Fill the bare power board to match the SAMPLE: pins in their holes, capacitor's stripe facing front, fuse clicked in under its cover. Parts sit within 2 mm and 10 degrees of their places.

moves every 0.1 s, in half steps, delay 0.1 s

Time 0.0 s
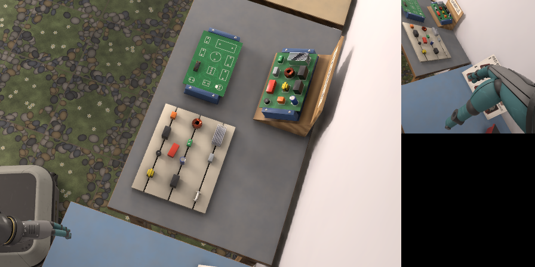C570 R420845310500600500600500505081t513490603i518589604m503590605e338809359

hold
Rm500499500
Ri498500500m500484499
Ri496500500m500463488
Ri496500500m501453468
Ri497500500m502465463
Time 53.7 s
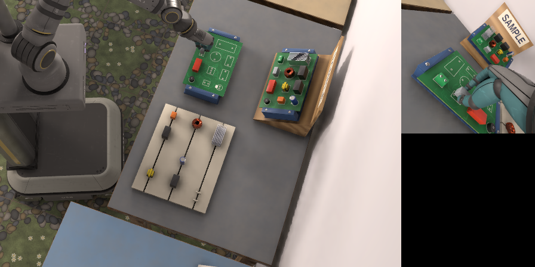C570 R519911474500600500594500467002t514529605i514549605m506538553e424826483

hold
hold
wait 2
R500500498498500498500
R500502498
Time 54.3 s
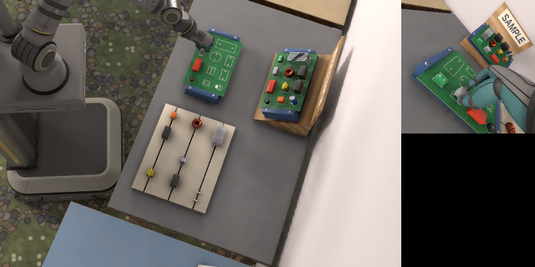C570 R519911474500600500594499467002t514529605i514549605m506538553e424826483

R500504498
R500506498
R500508498
R500512498
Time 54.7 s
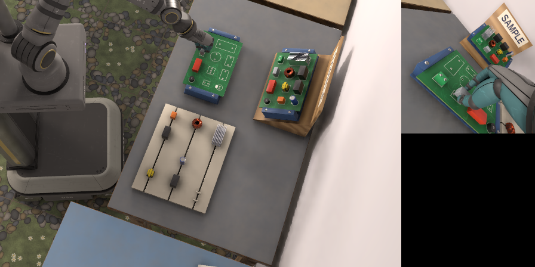C570 R519912474501600499594498467002t514529605i514549605m506538553e425826484

R500514498
hold
hold
hold
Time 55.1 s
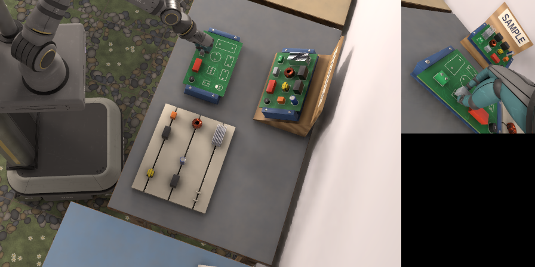C570 R519913474502600499594498467002t514529605i514549605m506538553e425827484

hold
R500500500
R498492500
hold
R500490498
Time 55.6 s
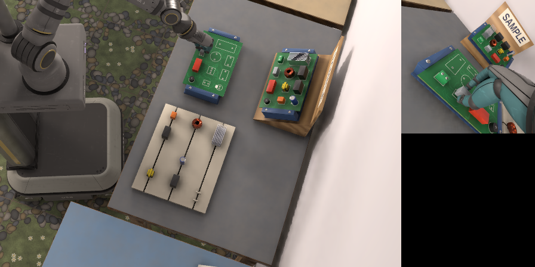C570 R519912474501600499594498467002t514529605i514549605m506538553e424826484

hold
hold
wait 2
R500500498500500498500
R500502500498502496500
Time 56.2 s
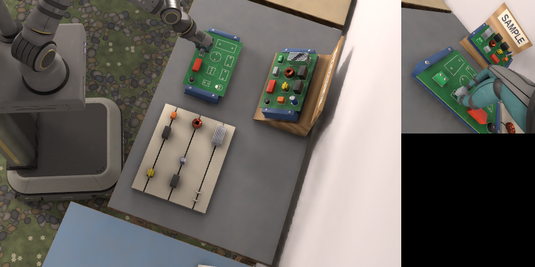C570 R519912474501600499594498467002t514529605i514549605m506538553e424826484

R500504500
R500508500
R500512498
R500514498
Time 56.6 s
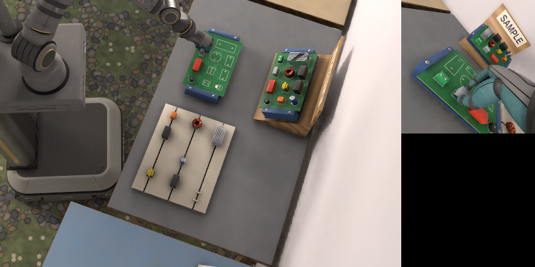C570 R519913474503600498594496466002t514528605i514549605m506538553e424827485

hold
R500506498
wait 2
R500500498t500508498i500493498
R500498498t500503499i500498499
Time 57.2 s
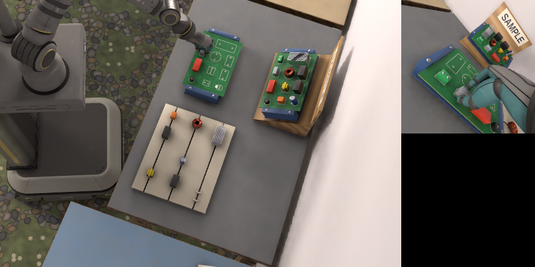C570 R519914474503600498594496466002t514529605i514549605m506538553e425828485

Rt500499500i500501500
Rt500498500
Rt500498500i500502500
Rt500498500i500502500
R500496498t500495500i500506500m500500501
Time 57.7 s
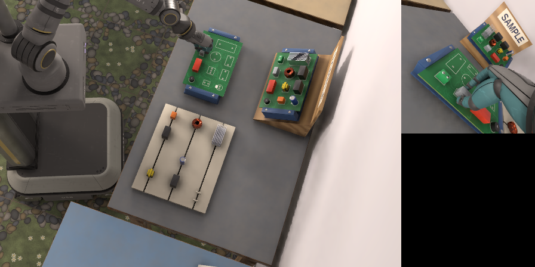C570 R519914474503600498594496466006t514526605i513552605m506538553e424828485

R500490498m500499504
R500482498t499497500m500500505
R500472496m500500505
R498464478i499500500m499500505
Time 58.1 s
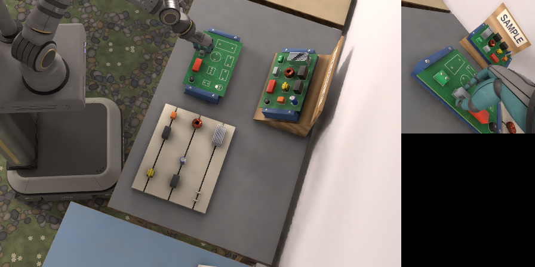C570 R519912474503600498594496466013t513522605i513557606m506537558e424827485

R493462453500506500500m499499504
R488468425502518500500m500500502
R483480406502532502500m500500502
R483490402502542502500e501508512
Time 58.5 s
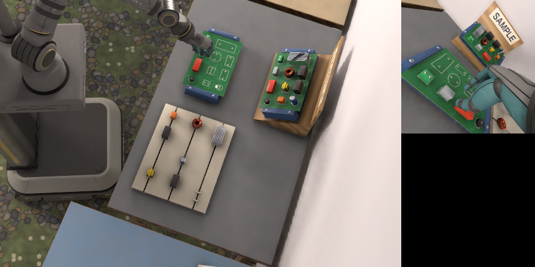C570 R517907465503600498591497459013t513522605i512557606m505537562e422823481

R485496407500548502500m500500501e506518523
R487498413500550500500
R486498415500552500500
R486498415500552500500
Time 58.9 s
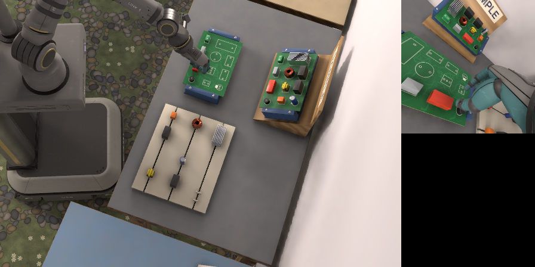C570 R515906450502600499577498437013t513522605i512557606m505536562e423826484

R486500417500552502500
R486500417500552502500
R486500417500552500500
R486500417500552500500
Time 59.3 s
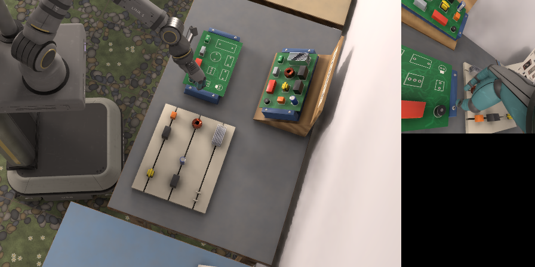C570 R512906437501600498556498417013t513522605i512557606m505536562e428830486

R486500415500552500500
R486500415500550500500
R486500415500550500500
R486500417500550500500
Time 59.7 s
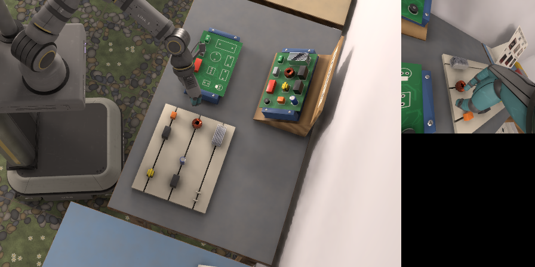C570 R510906424500600499531499405013t513522605i512557606m505536562e434835485

R484500417500552500500
R484500417502552500500
R484500417502552500500
R486500415502550500500
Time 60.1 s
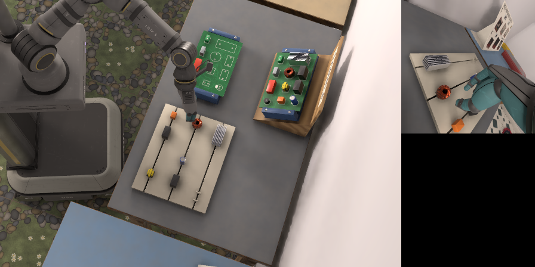C570 R508906411500600499503499400013t513522605i512557606m505536562e441840480

R486500415500550500500
R486502415500550500500
R484504415500552500500
R485508413500550500500
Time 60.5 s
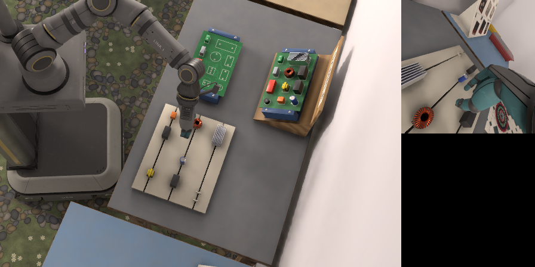C570 R506906397500600500475500403013t513522605i512557606m505536562e449845471

R483512410500548500500
R484520415500538500500
R486526425500526498500
R490528447500514498500
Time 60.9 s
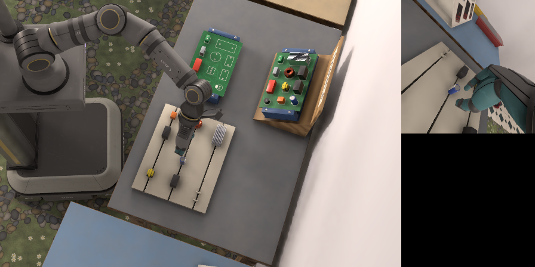C570 R503909384500600500453500412013t513522605i512557606m505536562e454851459

R494528469
hold
hold
hold
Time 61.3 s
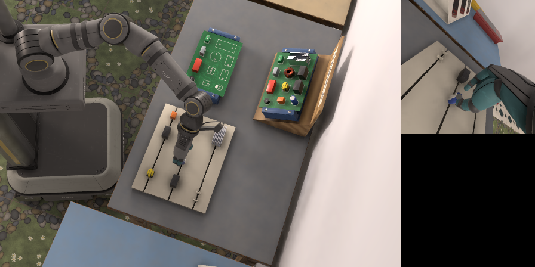C570 R503913380500600500451500413013t513522605i512557606m505536562e455853457

R500500500
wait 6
R500514502t500497500i500503500
R500526502
R500536502i500502500
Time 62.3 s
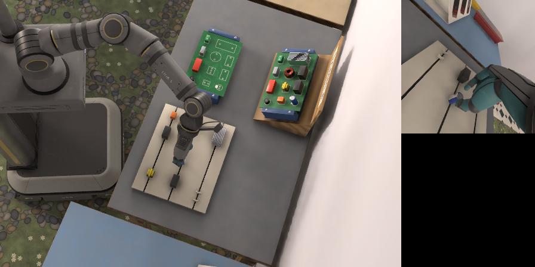C570 R503914380500600500451500413016t513520605i513559606m505536562e456854457

R500532500
R498522500
hold
R500504500
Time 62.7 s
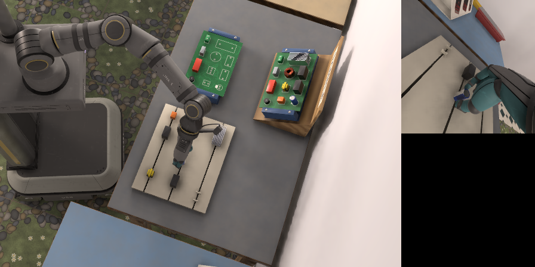C570 R502919381500600500451500413017t513519605i513560606m505536562e456856457

hold
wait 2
Rt500507500i500494500
hold
Rt500506500i500494500
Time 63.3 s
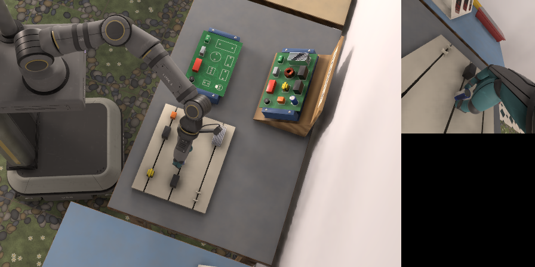C570 R503919381500600500451500413012t513522605i513557606m505536562e456856457

Rt500506500i501493500
Rt500505500i501493500
Rt500503499i500496499
Rt501507497i501492497m500500498
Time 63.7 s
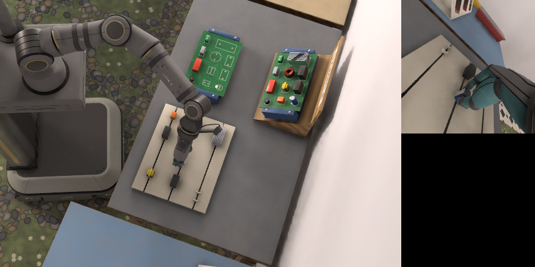C570 R502919381500600500451500413006t513526605i513553607m505536562e456856457

Rt501511496i502490496m500500497
R500494500
R500484500t501512497i502490497m500500497e502500500
R502466502500498500500t501511497e498490504
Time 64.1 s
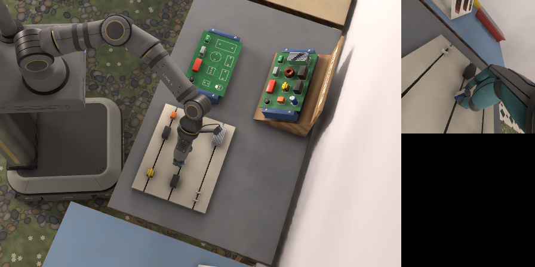C570 R503918381500600500451500413005t513526604i514552606m505537560e456856457

R505444508500494500500m500500497e493480512
R510434521500478500500
R517438537500456500500
R522452550500436500500m500500497
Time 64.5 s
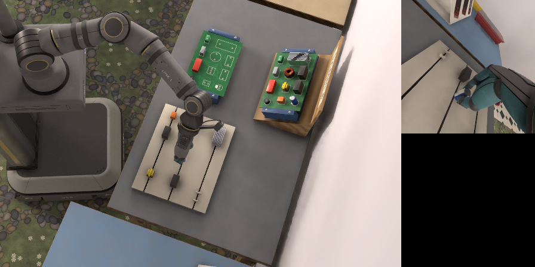C570 R504910382501600500456500410005t513527604i514552606m505537557e454851460

R524466554500422502500
R524478554500418502500
R524484552500416502500
R526490552500418500500m500501499
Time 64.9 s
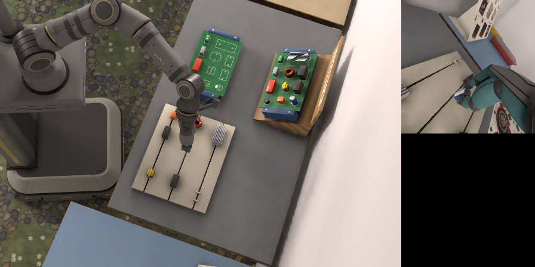C570 R507905391500600500496500400005t513527604i514552606m505537554e447841469

R526492552500418500500
R526494552500418498500
R526496552500416500500
R524498550500416500500
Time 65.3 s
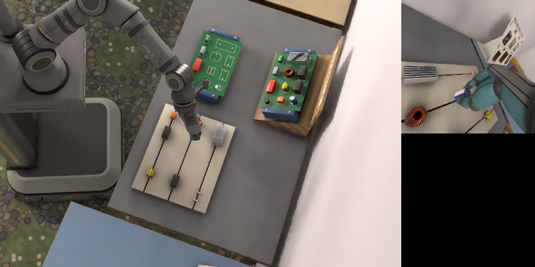C570 R511904399500600500540500409006t513527604i514552606m505538553e440830468

R524498550502416500500
R524498550502416500500
R526498552502416498500
R526498552500416498500t503511497m500500499
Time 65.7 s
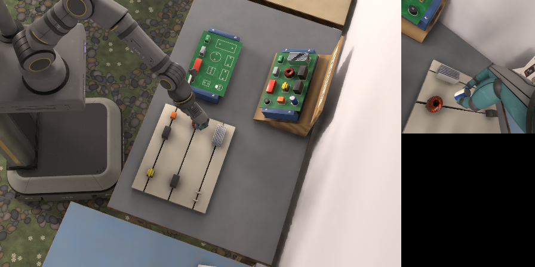C570 R515904407499600500577501436006t513527604i514552606m505538553e433821456

R528496552500416498500
R526494550500416498500
R526494550502416500500
R526496550502416500500
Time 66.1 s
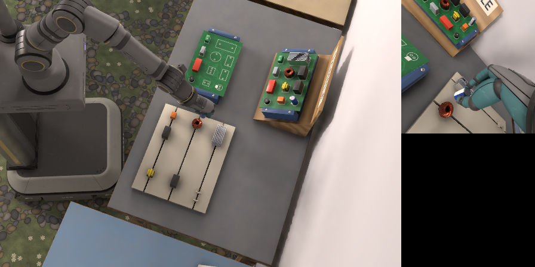C570 R519904416500600499597500477006t514527605i514552606m506538552e430818443

R526498552502416500500e512522441
R526500552504416500500
R526500552504416500500t500510497i501489496
R526500552504416500500
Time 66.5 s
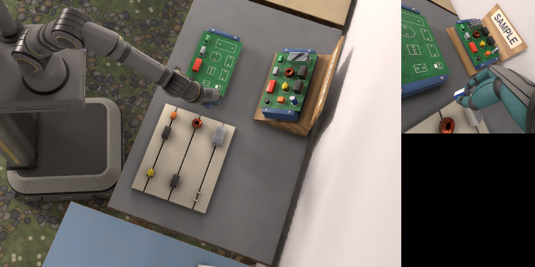C570 R523904424499600499597501523006t514527605i514552606m506538552e432822434

R526500550502416500500
R526502552502416498500
R528504554502416500500
R528512556502426500500
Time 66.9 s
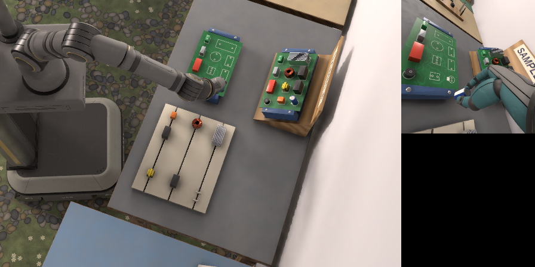C570 R528904433500600499577500564006t514526605i513552605m506538552e439831429

R528520556502440500500
R523528546500460500500
R514528531
R507524515
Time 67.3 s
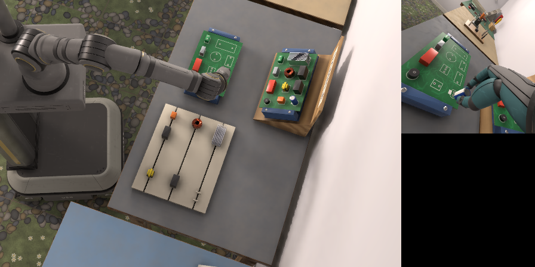C570 R532907441500600500552500585006t514526605i513552605m506538552e447841430

hold
hold
hold
hold
